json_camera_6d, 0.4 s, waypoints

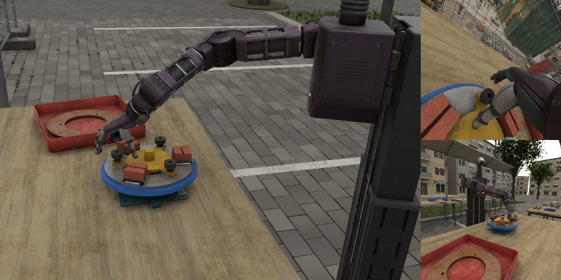R -246 33 1177, -6 90 43, -98 -13 12, 81, tips 13 -10 103, 20 89 104, 6 90 105, -8 34 55, -18 32 49. Base. Camera 651, 4 -91 -42
{"arm": {"position": [-0.246, 0.033, 1.177], "rotation": [-0.167, 0.412, -0.896, -0.984, -0.129, 0.124], "gripper": 0.081, "thumb": [0.013, -0.010, 0.103], "index": [0.020, 0.089, 0.104], "middle": [0.006, 0.090, 0.105], "ring": [-0.008, 0.034, 0.055], "little": [-0.018, 0.032, 0.049]}, "base": [0.000, 0.000, 0.000]}

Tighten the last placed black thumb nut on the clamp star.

{"arm": {"position": [-0.258, 0.023, 1.176], "rotation": [-0.167, 0.411, -0.896, -0.945, -0.326, 0.027], "gripper": 0.081, "thumb": [0.013, -0.010, 0.103], "index": [0.020, 0.089, 0.104], "middle": [0.006, 0.090, 0.105], "ring": [-0.008, 0.034, 0.056], "little": [-0.017, 0.033, 0.050]}, "base": [0.000, 0.000, 0.000]}
